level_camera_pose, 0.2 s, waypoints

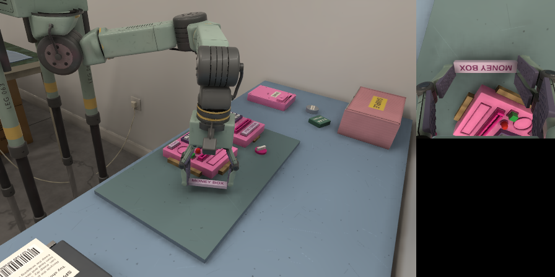R 26 403 501, 0 100 0, -100 0 9, 83. Base. Camera 451, 3 52 85, 100 -6 0
R506601375500600500400500509083 B500500500

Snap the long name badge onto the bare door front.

R507595376500600500401500517074
